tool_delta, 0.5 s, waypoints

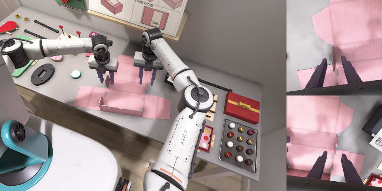R 62 695 475, 0 100 -9, 99 -1 -13, 44. L -144 758 514, 0 100 0, 99 0 -13, 44. Base. Camera 1601, 6 87 49, 100 -7 0

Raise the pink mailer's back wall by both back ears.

R501500501501501501500 L500500499500500499460 B500500500
